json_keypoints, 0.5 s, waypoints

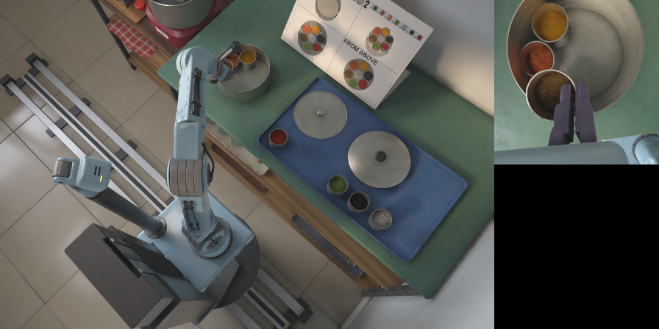R 469 242 104, 55 -4 -83, -2 -100 3, 3. Base. Camera 54 -316 1166, 20 27 -94, 69 -73 -6
{"arm": {"points": [402.6, 246.8, 204.0, 469.4, 254.0, 103.9, 468.9, 230.7, 104.6]}, "base": [0.0, 0.0, 0.000]}

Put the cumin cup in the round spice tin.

{"arm": {"points": [403.5, 246.8, 164.9, 469.9, 253.1, 64.7, 469.5, 233.1, 65.1]}, "base": [0.0, 0.2, 0.000]}
